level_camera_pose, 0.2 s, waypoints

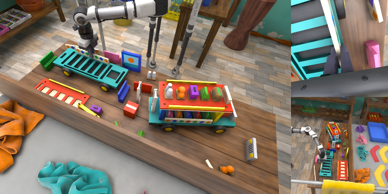R -263 635 717, 0 100 -1, 40 1 92, 7. Base. Camera 721, 5 82 57, 100 -6 0
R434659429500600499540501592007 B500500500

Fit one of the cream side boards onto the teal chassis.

R434661429500600499540501592000
